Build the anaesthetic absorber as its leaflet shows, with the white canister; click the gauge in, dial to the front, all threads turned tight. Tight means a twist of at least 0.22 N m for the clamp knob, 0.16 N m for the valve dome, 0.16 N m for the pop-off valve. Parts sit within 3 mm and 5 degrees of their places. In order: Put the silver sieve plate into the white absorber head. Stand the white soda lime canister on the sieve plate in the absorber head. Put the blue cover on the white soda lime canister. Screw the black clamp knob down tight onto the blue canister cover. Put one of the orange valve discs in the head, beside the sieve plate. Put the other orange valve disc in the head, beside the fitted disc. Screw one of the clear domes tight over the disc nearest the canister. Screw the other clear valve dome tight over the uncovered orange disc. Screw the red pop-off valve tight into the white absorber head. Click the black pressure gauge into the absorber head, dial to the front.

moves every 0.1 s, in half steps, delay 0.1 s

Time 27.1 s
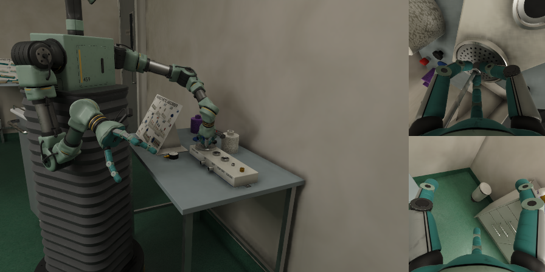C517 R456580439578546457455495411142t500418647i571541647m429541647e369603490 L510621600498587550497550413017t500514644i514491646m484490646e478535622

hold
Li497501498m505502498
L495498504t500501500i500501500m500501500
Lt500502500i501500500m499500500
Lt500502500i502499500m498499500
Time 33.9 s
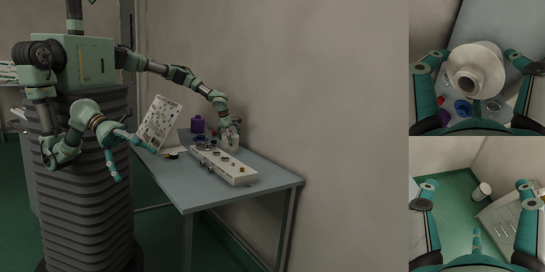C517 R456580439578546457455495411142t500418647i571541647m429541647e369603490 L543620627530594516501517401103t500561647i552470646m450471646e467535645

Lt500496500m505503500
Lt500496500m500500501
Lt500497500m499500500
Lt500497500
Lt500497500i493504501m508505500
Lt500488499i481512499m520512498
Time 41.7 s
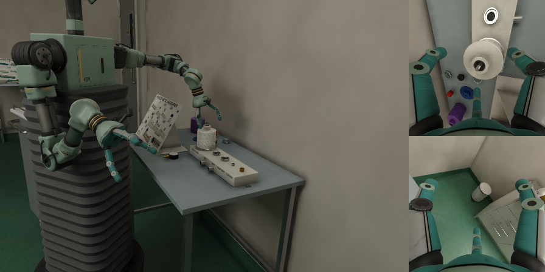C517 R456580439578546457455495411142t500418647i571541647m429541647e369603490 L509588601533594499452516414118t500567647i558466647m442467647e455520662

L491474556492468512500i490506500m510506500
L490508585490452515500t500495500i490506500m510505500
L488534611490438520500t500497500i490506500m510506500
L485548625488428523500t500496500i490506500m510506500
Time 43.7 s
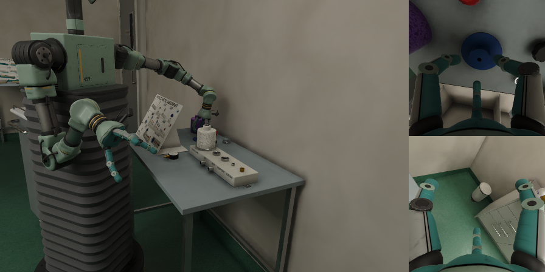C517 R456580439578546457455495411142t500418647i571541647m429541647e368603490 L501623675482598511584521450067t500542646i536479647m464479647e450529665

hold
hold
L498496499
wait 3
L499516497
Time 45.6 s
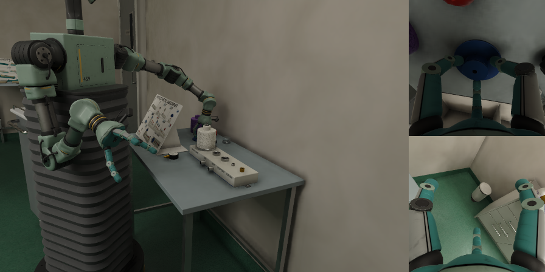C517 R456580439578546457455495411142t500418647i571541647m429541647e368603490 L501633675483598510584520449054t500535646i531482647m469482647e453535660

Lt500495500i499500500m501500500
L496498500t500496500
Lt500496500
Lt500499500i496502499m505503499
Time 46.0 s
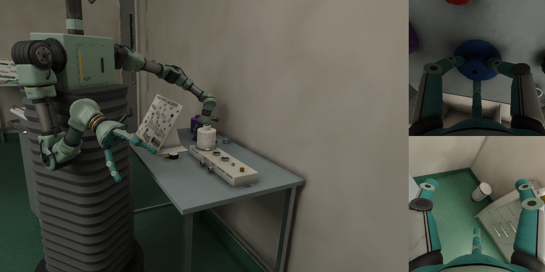C517 R456580439578546457455495411142t500418647i571541647m429541647e368603490 L501633675482598510584520450050t500529646i530483647m470483647e453535660

Lt500496499i490506497m511507497
Lt500492497i485509494m516510494
Lt500491496i484509494m516509493
Lm516508494
Lt500491497i485507495
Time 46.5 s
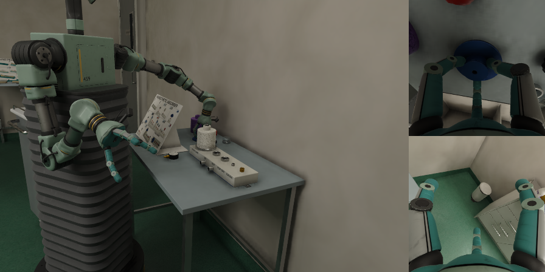C517 R456580439578546457455495411142t500418647i571541647m429541647e368603490 L501633675482598510584521449046t500528646i529485646m472485646e453535660

hold
hold
L496474498
L497452494500504500500
L498432481498516499500
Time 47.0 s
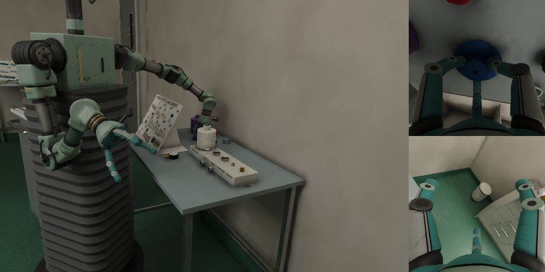C517 R456580439578546457455495411142t500418647i571541647m429541647e368603490 L501630675482598511584521449046t500528646i529485646m472485646e453533662

L500424462495530497500i484506495
L502420436491552495500
L505416412489570494500
L507412395489586494500
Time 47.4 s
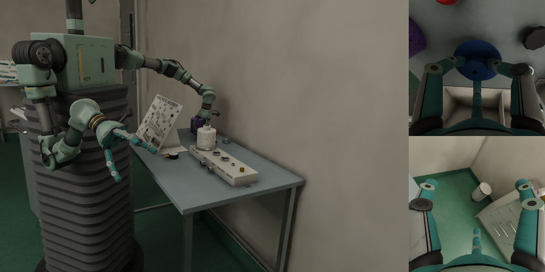C517 R456580439578546457455495411142t500418647i571541647m429541647e368603490 L502620668486598511573518434046t500528646i529485646m472485646e450527666

L508408389491592495500
L507408386492594494500
L507408386494596495500
L508408385497596494500
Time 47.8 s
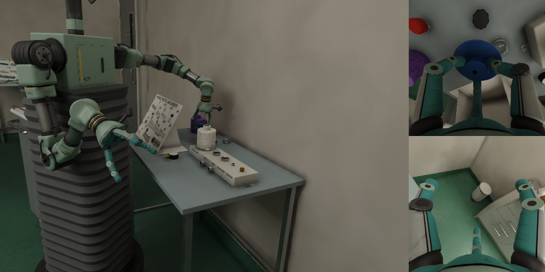C517 R456580439578546457455495411142t500418647i571541647m429541647e368603490 L504605649496599511526511404046t500528646i528485646m472485646e446520669

L508408385498596495500
L508408385501596494500
L508408385503596495500
L507408386505596494500
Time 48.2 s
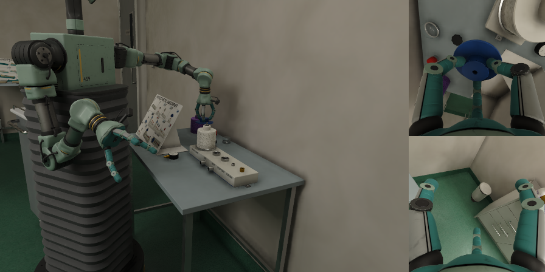C517 R456580439578546457455495411142t500418647i571541647m429541647e368603490 L506592633504599511480511403046t500528646i528485646m472485646e448518668

L507412386507594495500i484505495m516507495e545472465
L507424391510588494500
L507442395510580494500
L504468405509570496500
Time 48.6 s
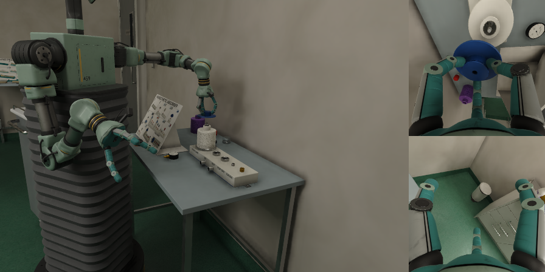C517 R456580439578546457455495411142t500418647i571541647m429541647e368602490 L508578613514599511432517429046t500528646i528484646m471484647e456513661

L504492419508558497500
L502514440505540498500
L501526462504526497500
L498524481
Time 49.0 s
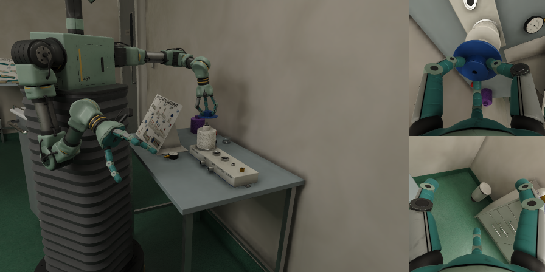C517 R456580439578546457455495411142t500418647i571541647m429541647e368602490 L509579602518598510416520450046t500528646i528484646m471484647e462513656

hold
hold
hold
Lm517506495
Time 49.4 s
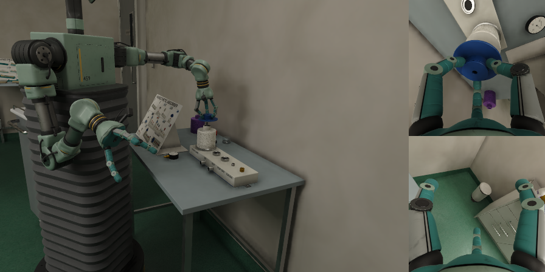C517 R456580439578546457455495411142t500418647i571541647m429541647e368602490 L509581601518598510414521453046t500528646i528484646m471484647e462514655

hold
hold
L494506495503500504500
L493516492503500508500
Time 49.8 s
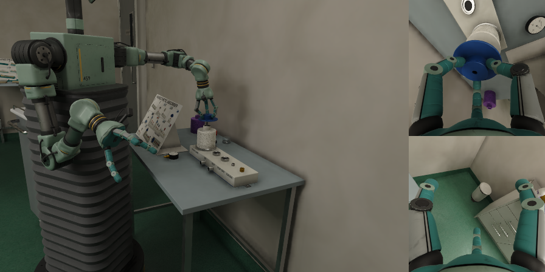C517 R456580439578546457455495411142t500418647i571541647m429541647e368602490 L509581601518598510414521453046t500528646i528484646m471484647e462514655

L493522492
L496524495502500505500
L496526498
L496530498
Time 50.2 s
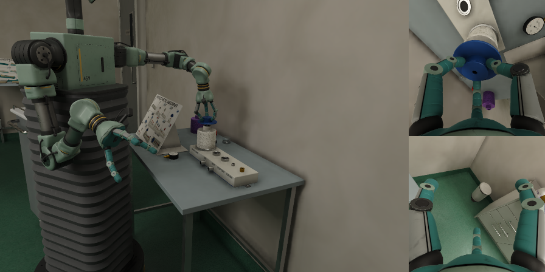C517 R456580439578546457455495411142t500418647i571541647m429541647e368602490 L508586600514598511414518453046t500527646i528484646m471484647e464516653

L496534498
L496534498
L496536498
L496532498
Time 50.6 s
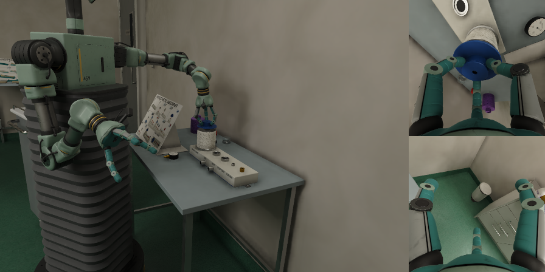C517 R456580439578546457455495411142t500418647i571541647m429541647e368602490 L508592600514598511414518453046t500527646i528484646m471484647e465518652

L496522500
hold
L498502499
hold
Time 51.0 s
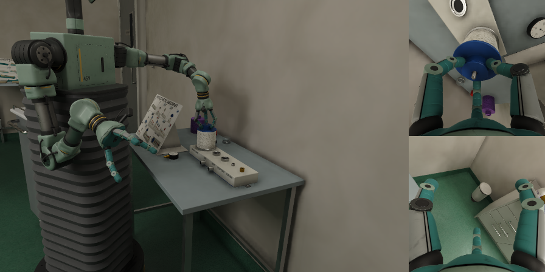C517 R456580439578546457455495411142t500418647i571541647m429541647e368602490 L508595600514598511414518453046t500527646i528484646m471484647e465520652

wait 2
Lt500496498i492503498m509503497
L498498499500498500500t500499500i499500500m501500500
Lt500502500i501499500m499499500
Lt500503500i502499500m498499500
Lt500504500i503498500m497498500
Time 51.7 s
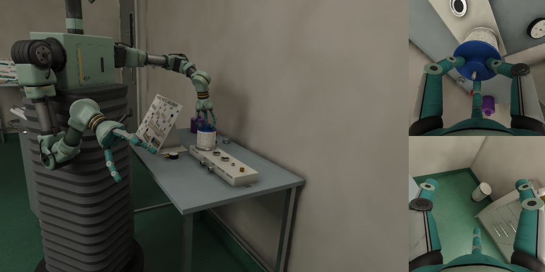C517 R456580439578546457455495411142t500418647i571541647m429541647e368602490 L508595600514598511414518452050t500529646i530483646m469483647e465520652

Lt500510501i506496500m495497500
Lt500512501i505497500m496498500
Lt500513501i502499500m498499499
Lt500511501
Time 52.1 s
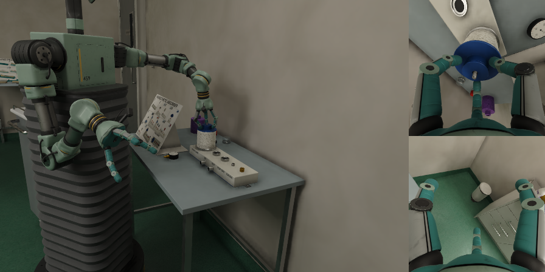C517 R456580439578546457455495411142t500418647i571541647m429541647e368602490 L509595600514598511414518452061t500537646i534480646m465480647e465520652

L496486500t500510501
L496464500
L496440503501496498500t500505501
L499424506498492495500t500501500
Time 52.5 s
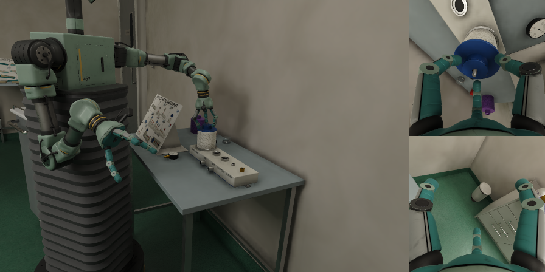C517 R456580439578546457455495411142t500418647i571541647m429541647e368603490 L508591600514598511414518452067t500546647i534480646m465481646e464518653

L502432522497476489500t500490500i496502500m504502500
L506452541493456483500t500489500
L511474562488436476500t500497500i500501500m501500500
L514488577482420470500t500498499i494504499m506503499
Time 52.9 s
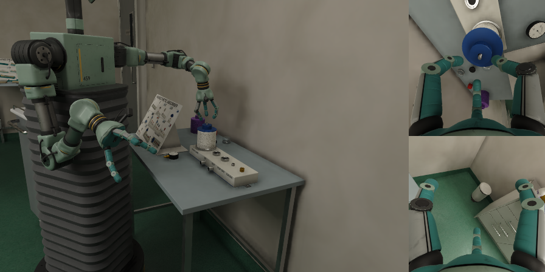C517 R456580439578546457455495411142t500418647i571541647m429541647e368602490 L510582606520597511427522435057t500537647i531482646m468482646e460515658

L517498585476408467500t500499500i500501500m500499500
L518506588474402468500t500493499i494503499m505503499
L519516586472400472500t500490498i491505497m509505498
L518526583469398477500t500488497i487507496m513508496
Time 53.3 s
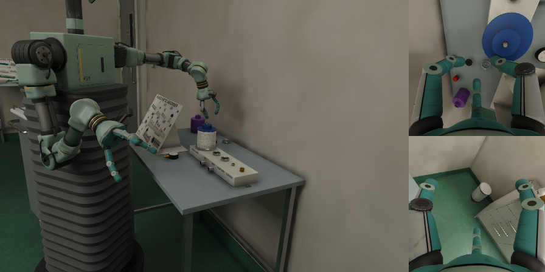C517 R456580439578546457455495411142t500418647i571541647m429541647e368602490 L513583618529595511466521408051t500535646i528484646m471483646e453516664

L517538576467398485500t500502501i504498501m497498501
L515552571466398491500
L516562565467396499500
L513570561469396504500
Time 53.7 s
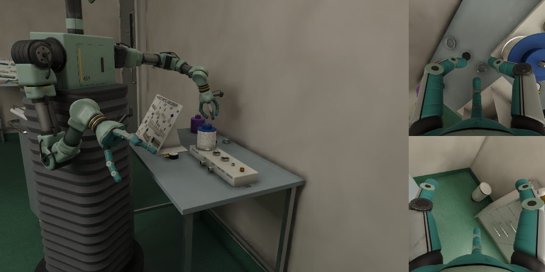C517 R456580439578546457455495411142t500418647i571541647m429541647e368602490 L516590630530595511522504403048t500533646i527484646m472484646e447518669

L515574557472396506500
L514578557476396508500
L514578557478394509500e529530474
L514578557479394510500
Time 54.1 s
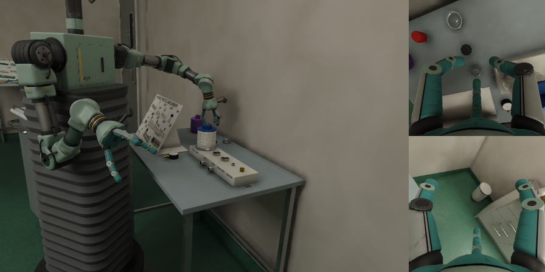C517 R456580439578546457455495411142t500418647i571541647m429541647e368602490 L518602640520597511572493431053t500534647i530483646m470482646e448522668

L512578556484396510500
L512576551487402507500
L508570540492422507500
L505564525495450504500
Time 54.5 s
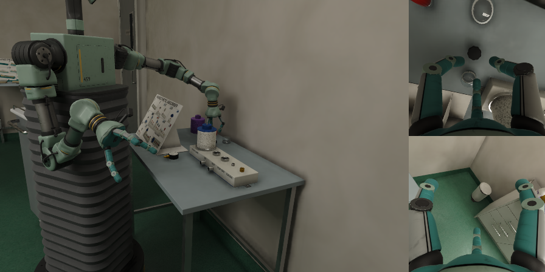C517 R456580439578546457455495411142t500418647i571541647m429541647e368603490 L521616649509599509598493481053t500534647i530483646m470482646e453528663

L501548512499474502500
hold
hold
hold
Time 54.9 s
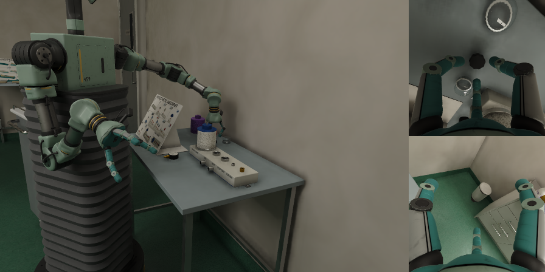C517 R456580439578546457455495411142t500418647i571541647m429541647e368603490 L521623651505599509600495498053t500534647i530483646m470482646e456533659

hold
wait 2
L498518499
L498538499
L496550498497500501500
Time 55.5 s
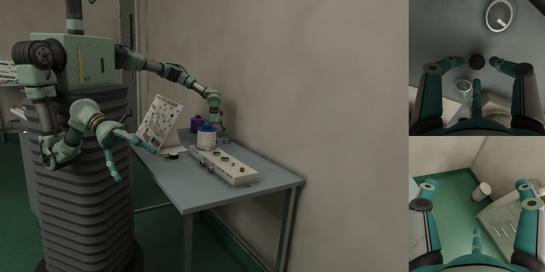C517 R456580439578546457455495411142t500418647i571541647m429541647e368603490 L521625651506599509600495498053t500534647i530483646m470482646e456534659

L498548499
L498534499
hold
hold
